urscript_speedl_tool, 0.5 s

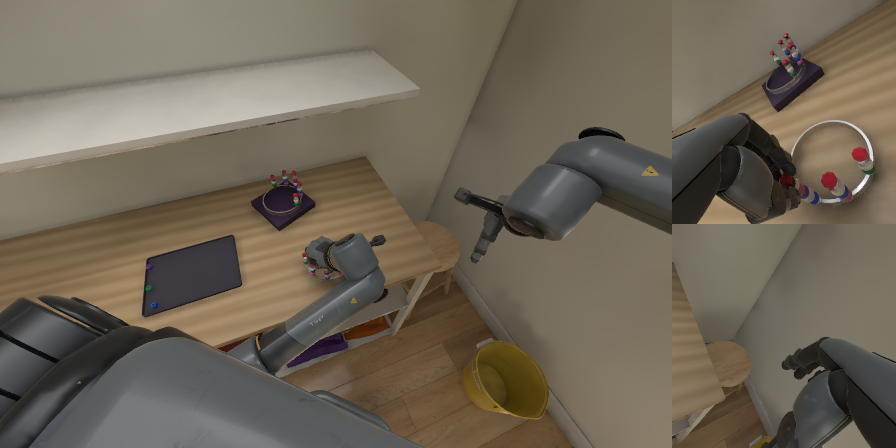R 306 427 309, 0 100 0, 61 0 79, 96, tips 17 -13 122, 29 106 123, 6 107 125, -18 107 121. L -26 620 355, 0 100 1, 68 1 -73, 10, tips 17 -31 124, 25 -59 125, 6 -57 124, -13 -40 66. Camera 1500, 0 78 63, 100 0 0

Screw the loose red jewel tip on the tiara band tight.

speedl(in_tool([0.000, 0.000, 0.000, 0.00, 0.00, 0.00]), a=5) # right
rq_move(0) # right
set_thumb([0.000, 0.000, 0.000]) # right
set_index([0.000, 0.000, 0.000]) # right
set_middle([0.000, 0.000, 0.000]) # right
set_ring([0.000, 0.000, 0.000]) # right
speedl(in_tool([-0.002, -0.003, 0.002, 0.00, 0.00, 1.40]), a=5) # left
rq_move(255) # left
set_thumb([0.002, -0.021, -0.005]) # left
set_index([0.000, 0.010, -0.003]) # left
set_middle([0.000, 0.005, -0.003]) # left
set_ring([0.000, 0.000, -0.006]) # left
